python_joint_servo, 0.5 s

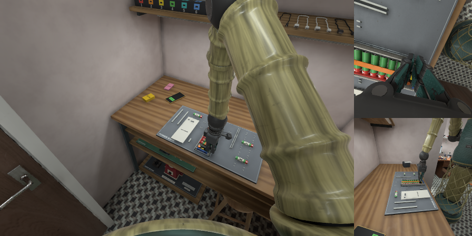R joints 123 -8 -7 112 45 -13 85, 658 -230 52, 3 -2 -100, -82 57 -4, 8. Torso joints 794. Base. Camera 131 -6 797, 72 -5 -69, -7 -100 0
arm.servo_j([2.144, -0.147, -0.118, 1.961, 0.779, -0.221, 1.479])
arm.gripper.move(0.008)
torso.move(0.794)
base.move(0.000, 0.000, 0.000)

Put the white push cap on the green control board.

arm.servo_j([2.125, -0.144, -0.116, 1.950, 0.781, -0.214, 1.478])
arm.gripper.move(0.000)
torso.move(0.793)
